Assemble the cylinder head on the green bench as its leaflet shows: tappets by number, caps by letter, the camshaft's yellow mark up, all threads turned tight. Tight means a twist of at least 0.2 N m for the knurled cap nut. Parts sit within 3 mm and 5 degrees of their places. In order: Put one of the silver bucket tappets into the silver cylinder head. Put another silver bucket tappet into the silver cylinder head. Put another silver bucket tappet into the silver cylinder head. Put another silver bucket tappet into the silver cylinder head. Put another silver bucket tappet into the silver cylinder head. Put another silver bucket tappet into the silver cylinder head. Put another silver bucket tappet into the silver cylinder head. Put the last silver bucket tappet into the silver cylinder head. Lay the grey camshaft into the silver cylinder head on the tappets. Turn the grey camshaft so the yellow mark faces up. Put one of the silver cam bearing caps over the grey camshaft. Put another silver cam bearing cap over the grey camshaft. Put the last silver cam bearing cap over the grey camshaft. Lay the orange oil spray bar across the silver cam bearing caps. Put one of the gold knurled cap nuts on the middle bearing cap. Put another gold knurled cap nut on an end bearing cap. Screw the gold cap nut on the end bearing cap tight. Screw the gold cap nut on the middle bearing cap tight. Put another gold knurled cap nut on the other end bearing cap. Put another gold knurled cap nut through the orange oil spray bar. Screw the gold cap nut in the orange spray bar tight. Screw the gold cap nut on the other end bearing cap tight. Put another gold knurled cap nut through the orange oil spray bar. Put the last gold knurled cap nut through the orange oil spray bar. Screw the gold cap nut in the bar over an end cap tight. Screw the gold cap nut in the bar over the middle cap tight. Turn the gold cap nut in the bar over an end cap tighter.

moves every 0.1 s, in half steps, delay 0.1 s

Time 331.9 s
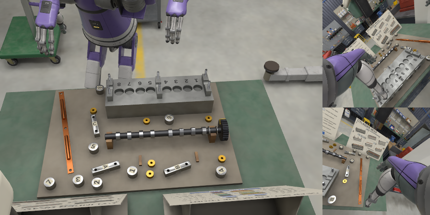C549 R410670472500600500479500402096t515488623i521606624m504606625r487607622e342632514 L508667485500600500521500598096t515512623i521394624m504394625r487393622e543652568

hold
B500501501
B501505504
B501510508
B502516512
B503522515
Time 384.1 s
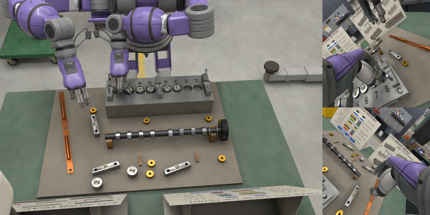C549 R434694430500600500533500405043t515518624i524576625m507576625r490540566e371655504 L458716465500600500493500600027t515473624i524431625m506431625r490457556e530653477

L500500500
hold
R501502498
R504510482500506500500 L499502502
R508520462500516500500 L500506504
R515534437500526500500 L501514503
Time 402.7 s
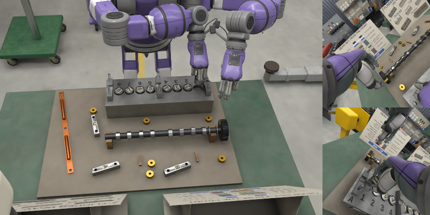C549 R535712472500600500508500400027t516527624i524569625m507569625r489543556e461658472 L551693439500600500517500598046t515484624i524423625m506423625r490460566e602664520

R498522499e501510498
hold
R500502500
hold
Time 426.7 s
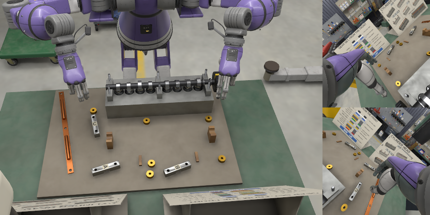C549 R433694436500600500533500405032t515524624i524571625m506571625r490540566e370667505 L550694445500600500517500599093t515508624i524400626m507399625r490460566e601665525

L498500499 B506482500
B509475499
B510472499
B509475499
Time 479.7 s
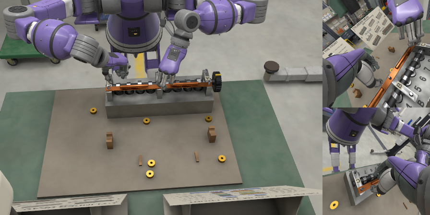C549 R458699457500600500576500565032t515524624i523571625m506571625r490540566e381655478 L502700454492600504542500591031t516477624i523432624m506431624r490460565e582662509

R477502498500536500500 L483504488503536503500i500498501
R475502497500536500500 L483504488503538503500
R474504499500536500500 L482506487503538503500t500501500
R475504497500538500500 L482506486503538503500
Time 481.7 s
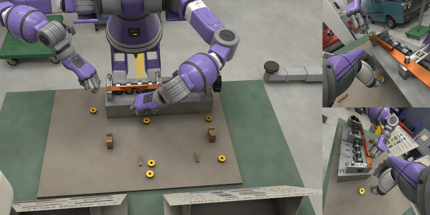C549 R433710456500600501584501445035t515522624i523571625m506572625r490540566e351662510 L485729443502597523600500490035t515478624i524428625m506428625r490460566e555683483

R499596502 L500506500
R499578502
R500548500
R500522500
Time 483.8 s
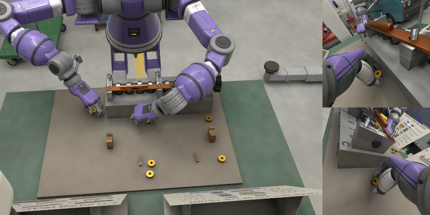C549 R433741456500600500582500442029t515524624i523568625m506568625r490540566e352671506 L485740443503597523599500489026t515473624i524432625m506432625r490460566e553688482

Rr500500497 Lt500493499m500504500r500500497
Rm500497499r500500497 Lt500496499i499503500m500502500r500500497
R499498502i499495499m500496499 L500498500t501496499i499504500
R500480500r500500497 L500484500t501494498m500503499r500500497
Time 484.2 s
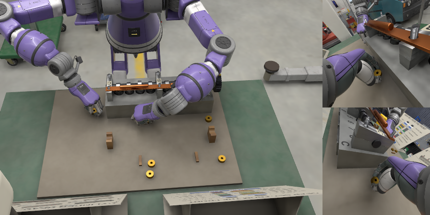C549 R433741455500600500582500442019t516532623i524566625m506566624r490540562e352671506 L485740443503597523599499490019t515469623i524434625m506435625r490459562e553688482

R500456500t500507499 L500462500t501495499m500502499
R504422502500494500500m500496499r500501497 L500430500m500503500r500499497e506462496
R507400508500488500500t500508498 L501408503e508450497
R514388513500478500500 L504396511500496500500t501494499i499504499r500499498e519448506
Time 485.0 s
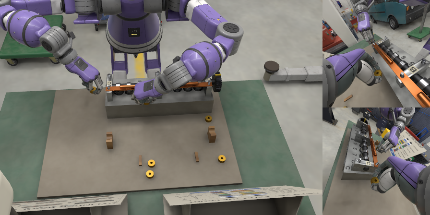C549 R436712459500600499591500460018t515531624i523565625m506564625r490542556e352663509 L486713447502597523600499496019t515469624i523435625m507435625r490458557e559675485

R522468523500460500500 L526446575502468501500t501490497r500499499e575474562
R522478523500462500500 L528466580502464501500i499506499e577482572
R522482523502462501500 L528478580502466501500e571484576
R522484523502462501500 L529484581502466501500m499504499
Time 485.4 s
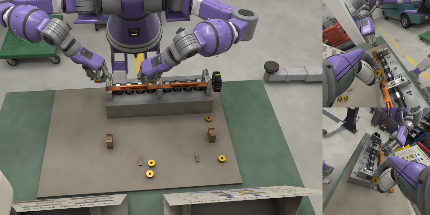C549 R441704464500600499599500487018t516531624i523565625m506564625r490542556e354660505 L491700461497597522598499518018t515469624i523435626m507435625r490457556e573668497

R522482523501462498500 L527490576502466501500
R522482523501462498500 L519512555500476500500
R522482523500462500500e523484473 L510534531500488500500
R521484521500462500500e526482472 L504536511
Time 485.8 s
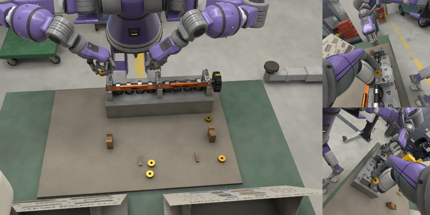C549 R445700469501600499599500514018t516531624i523565625m506564625r490542556e358658499 L496699476491598520592500539018t515468624i524435626m506436625r490457556e584667512

R521488521500462500500e526486472 L502522501t501494499i499505499m500503499
R517512516502472501500e517500477 L500508500502500501500
R510534511502482501500e510512483 Li499505498
R504534506e504512491
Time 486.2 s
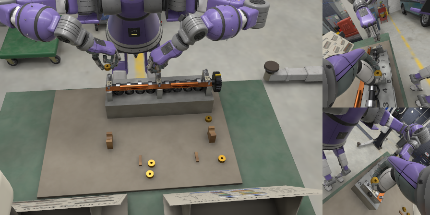C549 R449699473500600499592500538018t516531624i523565625m506564625r490542556e363656494 L496704477491597521591500541019t515469624i524435626m506436625r490457556e586669514

R501524503
R500510500
hold
hold
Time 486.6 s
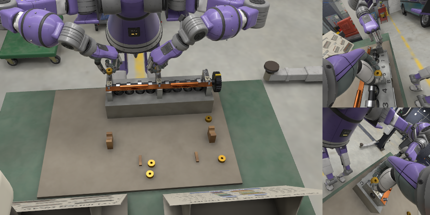C549 R450704474500600500591500542018t516531624i523565625m506564625r490542556e363658493 L496704477491597521591500541019t515470624i523435625m506436625r490457556e586669514

hold
R497502497 L500502496498500499500
R495504496 L501506494
R497508497 L500508496
R498508499 L501508498
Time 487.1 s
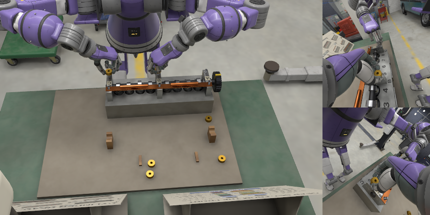C549 R449705473500600500591500541018t516531624i523565625m506564625r490542556e363658493 L496705476491597521591500541019t515470624i523435625m506436625r490457556e586669513

R500508500 L500508500
R500508500 L500510500
hold
Lt501491497
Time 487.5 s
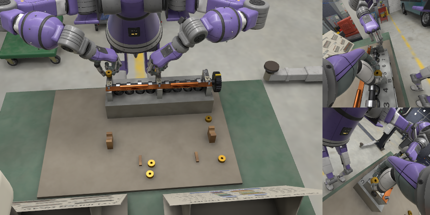C549 R449707473500600500591500541018t516531624i523565625m506564625r490542556e363659493 L496706476491597521591500541019t515469624i523436625m506436625r490457556e586670513

Lt501490497
Lt500493498i500503499m501502499
R500500500
R500506500t500510497i500496499r500501500 L500508500i499504499
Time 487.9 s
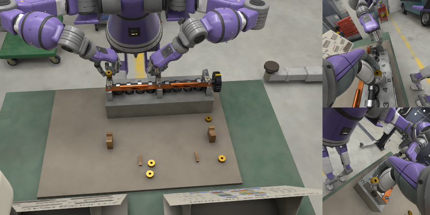C549 R449707473500600500591500541018t516531624i523565625m506564625r490542556e363659493 L496707476491597521591500541019t515469624i524435625m506436625r490457556e586670513

R500512500500506500500 L500514500500502500500
R500510500499542502500 L498510499500516500500
R499504502499582502500e464490552 L497504497500530500500
R501502503500598500500 L496502498500536500500t501491497
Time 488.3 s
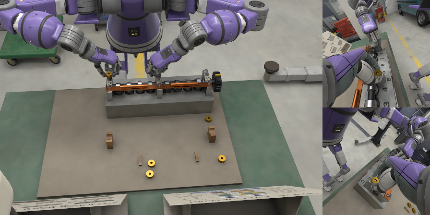C549 R449708473499600500597501523018t515531624i524565625m506564625r490543556e361659495 L496708476492597521594500534019t515470624i523435625m507436625r490457556e585671513

R502502501501594498500t501509497 L499502497500538500500t501489497i499505499m499503499e484500473
R503502499501540498500t501504499i500498500m500498499e489504515 L499502497500536500500t500488497
R501500498500466500500t501500500i500501500m500501500e501528483 L499502497500536500500
R499502497500416500500t501500500i500502500 L499502497500536500500
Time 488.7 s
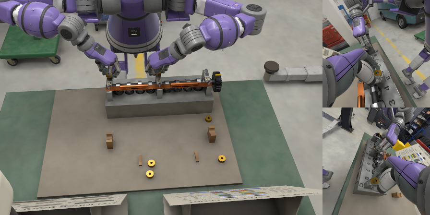C549 R449708474500600500598500479019t515530624i524564625m506564625r490543556e356657503 L496708477498597522600500509018t516469624i523435625m506437624r490457556e582671507

R501502498500392500500t500499500i500502500m500502500 L497502497500538500500t499489497
R501500498500384500500t499498500i500502500m500502500 L498502499500534500500t499494498i500504499m500501499
R502498496503382499500t499498500i500502500m500502500e565504424 L499502497500520500500t500499500i500501500m500501500
R502498496503382499500t500498500r500500501 Lt500501500i500499500m500499500
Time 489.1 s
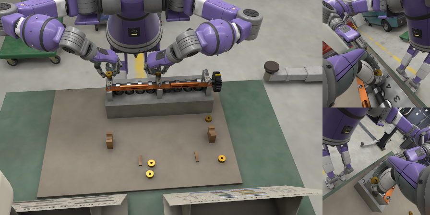C549 R449708473500600499585501552023t515529624i524567625m506567625r490543556e363663492 L496708476503597522599500485019t516469624i524435625m506436624r490457556e578673501

R503500497500384500500t500498500r500499502e587496427 Lt500502500i500498500m500498500
R503500499499382502500t500504500i500495500m500496500r500497510 L500500500498500499500t499502500m500497500
R503500499499382502500t500504500 L501498503496496500500t499502500i500498500
R502500501501418503500i500495500m500496500e565500463 L501498503490494502500
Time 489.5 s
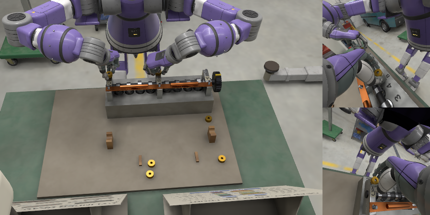C549 R450708473501600500518500598022t515529624i524567626m506566625r490540562e379663477 L496709476504598521599500484024t517472624i524433625m506434624r490457556e577673500

R500500500499504502500t500499500i499499500m500500499 L501500503484490502500t500502500m500499500r500501502
R496500498499578502500t500504499i499497499m500499499r500500499e443492534 L498500504479486502500t499502500m500498501r500502506
R494500499500614500500t501509497i499494498m500497498r500500497 L498498505477484503500r500502506
R498500499500620500500t501510497i499494498m500495499 L500498504479486502500r500501505
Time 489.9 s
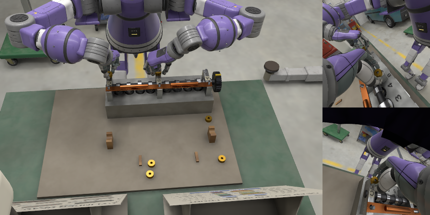C549 R450708473500600500529500596020t515530624i524565626m506565625r490540565e382663476 L496709476501599510600500492027t516474624i524431625m506432625r490459560e580672504

R500500500500620500500r500500497e416500570 L503498503484490502500r500501504
R500500500500614500500r500500497 L502500501491478500500r500500503
R500498500500612500500e433488575 L500500500496442500500r500500503
R500498500501608498500t500506499i499496499m500497499 L499500502498416499500t500497500i500503500m500503500r500500502
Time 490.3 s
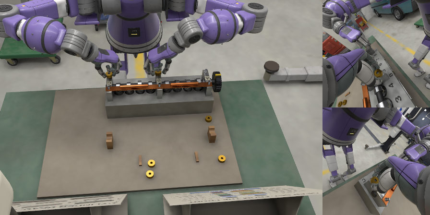C549 R449708473499600500590501543018t515531623i524565625m506564625r490540561e365663489 L496708476500600500600500507028t515474624i524431625m506432625r490460565e584671510

R500498500499602497500t500502500i500499500m500499500r500500501 L499498502500422500500t500496500i500505500m500505500
R500500500498596499500t500499500i500501500m500501500 L500500500499444502500t500496500i500505500
R501500498500542500500i500502500m500502500 L501500498500492500500t499496500i500505500m500504500
R501500498501470498500t500499500i500502500m500502500r500500501e507520485 L501500498500548500500t500497499i500501499m500501499
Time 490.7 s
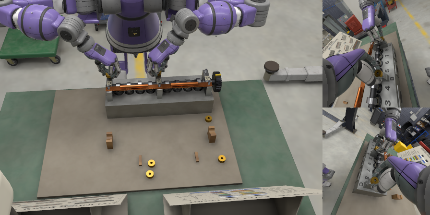C549 R449708473499600499597501476021t515529624i524566625m506565625r490540562e356661501 L496708477500600499585500552021t515472624i524435626m506436625r490460566e586668515

R501500498500416500500t500499500i500502500m500502500 L501502498500588500500t501494498i499503498m500502498r500500498
R501502498500394500500m500502500 L502502496500606500500t501490497i499505498m500503498r500500497e476514456
R501500498502384501500t500498500r500500501 L499500497502616501500
R501500498503384499500t500498500m500501500r500500502 L499500497502616501500t499492498i499507498m500503499r500500497
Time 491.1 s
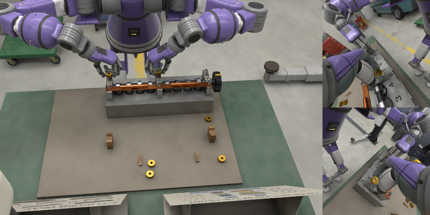C549 R449708473500600499594501533024t515528624i524568625m506568625r490540562e360664495 L496708476500600499600499492019t516469624i524434625m506437624r490460564e584671510

R503500499503382499500t500498500r500500503 L498500499500616500500i499508498r500500497e433510420
R502500501502384501500t500498500 L500500500501616498500m500504499
R502498501499382502500t500504500i499495500m500496500r500500502e590496435 L500500500501618498500t500495499i499505499m500502499
R503500499499382502500t500504500 L501500498501618498500t501499500i500501500m500501500r500500501
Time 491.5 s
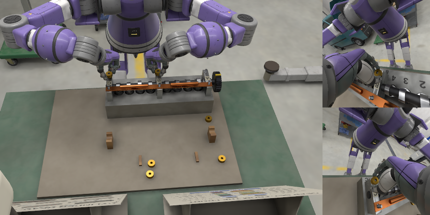C549 R449708473501600500539500592027t515526624i524568625m506568625r490540565e375667480 L496708476499600500561500421018t515469624i524434625m506437625r490460561e571673494

R503500499501418503500i500495500m500495500 L501500498500582500500t501501500i500499500m500499500r500500502e444478459
R502502501501504503500t500503501i500500499m500501500e501502498 L501500498498496499500t501502500i500499500e506468505
R498500499499578502500t500502500i500497499m500499499e443494534 L503500499499420497500t500503500i500498500m500498500e558488541
R498498499499612502500t501506498i499495498m500497498r500501498 L502498501500386500500
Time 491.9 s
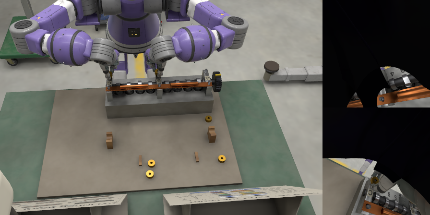C549 R450708473500600500510500599021t515530625i524566625m506566625r490540566e386667473 L496708476499600499535500406022t516470624i524432626m506434625r490460562e561671486

R498500499500618500500t501509497i499492499m500494498r500500497 L502500501500380500500m500500499
R500500500500618500500r500500497e415496572 L502498501500382500500e576492580
R499498502500618500500r500500497 L502498501499380502500t500501500m500499500r500500501
R500498500499616497500t501509498i498493498r500500497 L500500500499382502500i500501500
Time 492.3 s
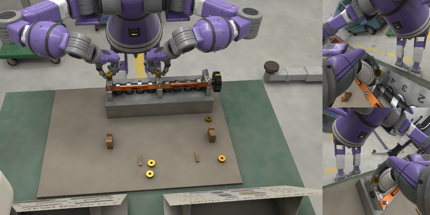C549 R449708473499600500580501560018t515531624i525564626m507565625r490540563e369666485 L496708476502600499593498462025t516472624i524431626m506434624r490460563e577671500

R500500500499616497500t501506499i499496499m500497500r500500499e440488576 L499500502498384504500t499497501i500505500m501502501r500500503e543482570
R500500500499608497500t500501500i500499500m500500499r500500501 L497498503498392504500i500501500m501503501
R500498500501594498500t500500499i500501500m500501500r500500502 L499496502500404504500m500504500r500500502
R500500500501528498500t500499500i500502500m500502500 L498498499500472504500t500498499i499503499m500500499
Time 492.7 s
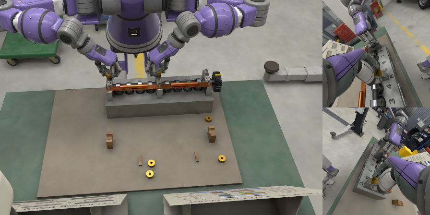C549 R449708473499600499599501485020t514529624i525565626m507565625r490540562e357664499 L496709477502600500592499540022t515471625i524433626m507436625r490460565e586667514

R501500498500456500500t501499500i500503500m500503500 L499500497499544502500t501494498i499506499m500501499r500500499
R499502497500410500500t501498500i500503500m500503500 L499500497500590500500t501491497i499507499m500503499r500500497
R502500496502390501500 L501500498500610500500t500490497m500504499
R501500498502384501500t500498500i500503500r500500501 L499500497499618502500i499506498r500500497
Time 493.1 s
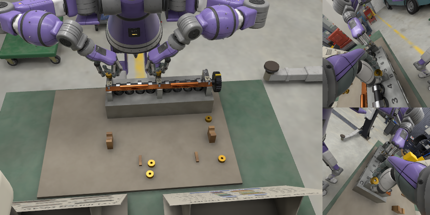C549 R449708473500600499599501516025t515528624i525568626m507568625r490540563e358665497 L496708477501600500599499510019t516470624i524435626m506437625r490460564e585668513

R503500499501380498500i500501500r500500502 L499500497501620503500t499490498i499508498m500504499r500500497
R503500499501382498500t500498500r500500502 L499500497502618501500
R503500499502382501500i499499499r500500502e589500428 L499500497500620500500m500505498r500500497e419502418
R503500499501384503500t500505500i499493499m500496500e591486438 L499500497500618500500t500496499i500504499m500503499r500500499e418488428
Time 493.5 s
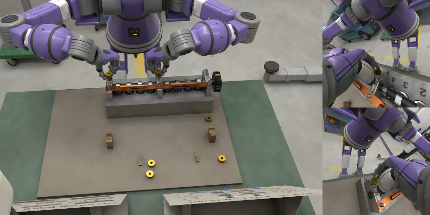C549 R450708473501600499553500585028t515526624i524569626m507568625r490540565e371668482 L496708476499600500574500433018t516468624i524434626m506436625r490460561e575673498

R502500501499384502500t500505500 L501500498499618497500t500500499i500500499m500501500r500500501
R500500500499432502500i500496500m500496500 L501500498499568497500t500501500i500499500m500499500r500500502
R499502497499520502500t500503500i500502500m500496500e488494508 L501500498501480498500t500502500i499499500m500499500
R498500499498588504500t500503499i500498499m500499499 L503500499500410500500t500503500i499498500m500498499
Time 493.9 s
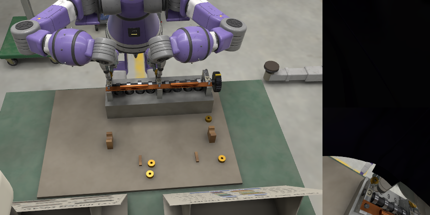C549 R450708473501600500497500600021t515530624i524566626m507565625r490540566e387667473 L496708476500600500523500403021t516469624i524432626m506434626r490460561e560672485

R498500499499616502500t501507498i499495499m499497499r500500498 L502500501500384500500t500503500i500498500m500498500e583494568
R498500499500596500500t501510497i499493499m499495498r500500497 L500500500500406500500i500498500m500499499
R498500499501552498500 L500498500501450503500i500499500
Ri499493498m500495498r500500497 L500498500501484503500t500502500i500501500m500499500r500500502
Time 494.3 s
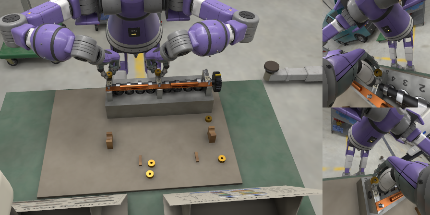C549 R449708473500600499560500580019t514531624i524565626m506565625r490540564e373667481 L496709476501600499578499438026t516472624i524430626m506432625r490460561e573671496

R501500498t503508498i499495499m500496499r500500497 Lr500500503
Rt503506499m500497499 L500500500t500502501r500500504
R500500500500526500500r500500497e485492515 L500500500500476500500t500502500
R500500500499570502500 L500502500498432499500
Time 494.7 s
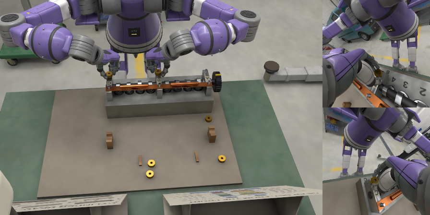C549 R450708473500600500562500578019t514531624i524565626m506564625r490540560e372667482 L496708476500600500581500441028t515474624i524431626m506431625r490460565e574671497

R499500502499604502500r500501497 L501500503498396499500e559484575
R498500504500616500500t501508498i499494498 L500498504500384500500
R499500502499614497500t501504499i499497499m500499500r500500499 L499498502499386502500t500496500i500506499m500505500
R499500502499606497500t501500500i500501500m500501500r500499502e460486561 L499500502499394502500
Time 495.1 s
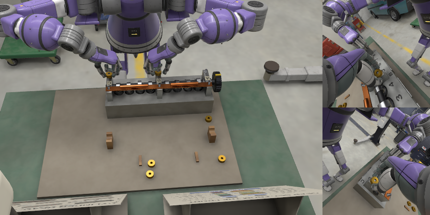C549 R449708473499600500598501518018t514531624i524565625m506564625r490541557e361665493 L496709477501600500600499508029t515475624i524431626m506431625r490460566e583669509

R501498503499582497500t501499500i500502500r500499502 L499498502498418504500i500506500m500505500
R502500501501514498500t501499500i500502500m500502500 L500498500499486502500t500497500i500499500m500504500e505488509
R501502498502446501500t501498500i500503500m500503500e514520473 L501500498500554500500t500499500i499500500m500501500e493514486
R500502496502404501500t500498500i500503500m500503500 L500502496500596500500t500496499i499503499m500502499r500500499
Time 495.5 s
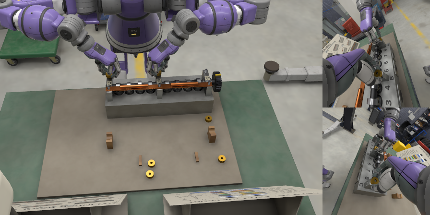C549 R449708473500600500599500485022t515529624i524567626m506566625r490540559e356663501 L496708477501600499592500540021t515472624i524435626m506436626r490460566e586666515

R502500496500390500500t500498500i500503500 L502502496502610501500t501492498i499506498m500504498r500500497
R503498499500384500500t500498500i500501500r500500503 L501500498502614501500t501490497i499507498
R502500501500382500500t500498500r500500505e574504423 L500500500500616500500i499509498m500505499r500500497
R502500501502382501500i500499500r500500505 L500500500500618500500t500492498m500505498r500500497
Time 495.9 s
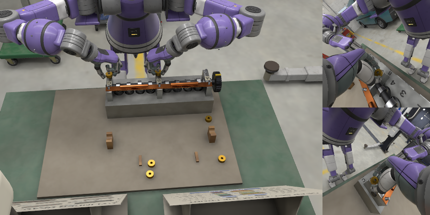C549 R449708473500600499581501559027t515526624i524570626m506568625r490540561e364668489 L496709476500600500593500464018t515469623i523434625m506438625r490460563e580672505

R502500501502384501500t500501500i500498500r500500504e587494434 L500500500500616500500t500494498i499508498m500504498e422498424
R502500501502384501500t500505500i500494500m500496500e588490441 L503500499500614500500t500497499i500504499m500502499r500499500
R503498499499386502500 L503500499498614499500t501500500i500499500m500499500r500500502e420490440
R503500499499448502500t500504500i500494500m500496500 L503500499499550497500t501501500i500499500m500499500
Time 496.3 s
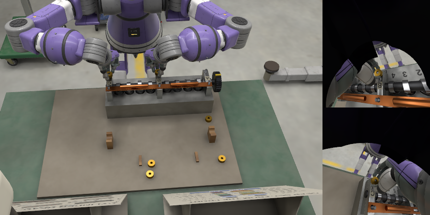C549 R449709473501600500511500599023t515528624i524566626m506566625r490540566e381667476 L496709476498600500536501407019t514469623i524434626m506437625r490459561e565673489

R503498499499538502500t500501500i499498500m501500500 L503500499499460497500t501502500i500498500m500499500
R499502502499598502500t501505499i499496499m500498499r500500499e428500542 L504502500499400497500t500503500i500498499m500498499e574496555
R498500499500618500500t501509497i498494498m500496498r500500497 L504500500498382499500
R498500499500618500500t501510497e413498566 L502500501500382500500t500501500
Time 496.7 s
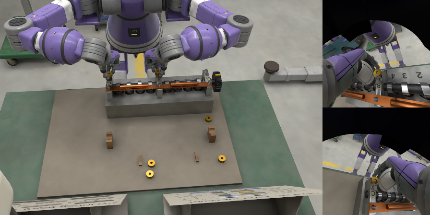C549 R450709473500600499537501593020t515530624i524565626m506565625r490540565e380667476 L496709476500600500560499420024t515471623i524431625m506434625r490460563e567672490

R498500499501618498500t501511497i499492498m500495499r500500497 L502500501499380502500
R500498500501618498500r500500497e420490580 L502498501499380502500t500501500i500501500m500498500r500500501
R499498502500616500500t501509498i499493498 L501498503499382502500t500502501i500500501m500499501r500500504
R500500500500612500500t501504499i499497499m500498499r500501500 L499498502499386502500t500498501i500504500m500503501e538476563
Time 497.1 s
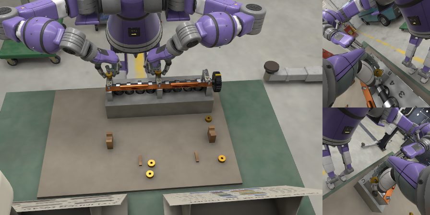C549 R449709473499600500594501534018t515531624i525564626m506564625r490540561e363666490 L496709476502600500600498491026t515472623i524431625m506433625r490460563e581670506

R500500500499604497500t500500499i499501500m500501500r500500502 L497498501498394504500i500505500r500500502
R500498500499572497500t500499500i500502500m500502500e483488532 L497498501498428504500t500496500i500506500m500505500
R500498500501498498500t500499500i500503500m500503500 L498498499498502504500t500499500i500505500
R501502498502434501500t500499500i500503500m500503500e518516471 L502502496500566500500t501497499i500501499m500501499e491522481
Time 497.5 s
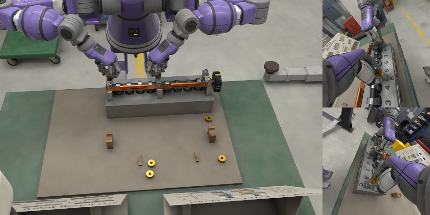C549 R449708473500600499597500476022t514529624i524566626m506566625r490540562e356664501 L496708477501600500588499548021t515471625i524435626m506436626r490460566e586666515

R502504496502402501500t500498500i500503500 L502502496500598500500t501492498i499502499m500503498r500500498
R502500496500388500500m500501500 L501502498500612500500t500488497i499504498m500504498r500500497
R501498498501384498500r500500501 L500500500500616500500t500490497i499506498r500500497
R502500501502384501500t501498500r500500502e576508422 L498500499500616500500i499508498m500504499r500500497
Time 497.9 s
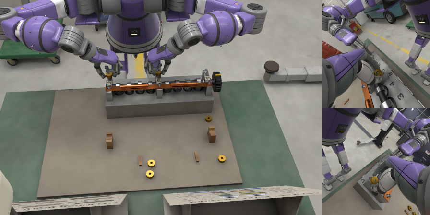C549 R449708473500600499589501545026t514528624i524569626m506568625r490540563e362667492 L496709476501600499598499480018t515469624i524434625m506438625r490460564e582671508

R502500501502382501500t501498500r500500503e586498425 L498500499500616500500r500500497
R502500501500382500500t501501500i499496499m500498500e589490433 L500500500500616500500t501493499i499506499e422496425
R502500501499382502500t500504500i499493499m500496500e590488442 L502500501500618500500t500498499i500502499m500501499r500500501e418490433
R502500501499392502500i500494500m500496500 L503500499501608498500t500501500i500499500m500499500r500500502
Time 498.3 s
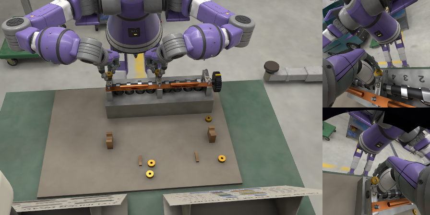C549 R450709473502600500527500596025t515527624i524567625m506567625r490540566e378668478 L496709476499600500551500414018t515469624i524434626m506437625r490460561e569673492

R503500499501466503500t500503500i500501500m500495500 L503500499501534498500t500501500i500499500m500499500
R501500498501554503500t500499500i500499500m500499500e465496519 L503500499499446497500t500502500i500498500m500499500e542496530
R498500499499604502500t500503499i499497499m500498499 L504500500498394499500t500503500i500498500m500498500
R497500501499616502500t501507498i499494499m500496498r500500497e412494559 L502500501498382499500i500498500e584494573
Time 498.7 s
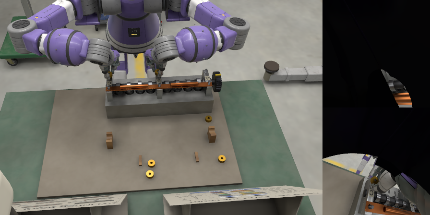C549 R450709473500600500521500598021t515529624i524567626m506565626r490540566e384667474 L496709476500600500545500411023t514470624i524432625m506434625r490460563e563672488

R498500499500620500500t501510497i499494498m500495497 L502500501500378500500m500499499
R498498499500618500500r500500497 L502498501499382502500i500501500e571488582
R497498501500620500500i499494499m499496499r500500497 L502498501499380502500t501502500m500498500r500500502
R499498502500620500500t501507498i499495499e435486576 L499498502498380504500t501500501i500503500m500501501r500500504
